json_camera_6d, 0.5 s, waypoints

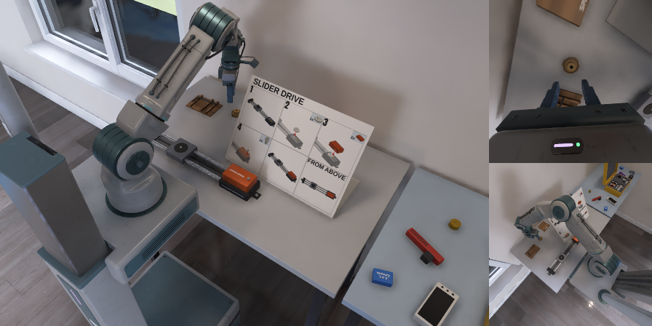R -51 -255 1467, -2 76 65, -10 65 -75, 43. Base. Camera 960, 0 -69 -72
{"arm": {"position": [-0.051, -0.255, 1.467], "rotation": [0.995, 0.082, -0.065, -0.102, 0.649, -0.754], "gripper": 0.043}, "base": [0.000, 0.000, 0.000]}

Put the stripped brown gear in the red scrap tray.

{"arm": {"position": [-0.031, -0.236, 1.468], "rotation": [1.000, 0.013, -0.003, -0.012, 0.723, -0.691], "gripper": 0.043}, "base": [0.000, 0.000, 0.000]}
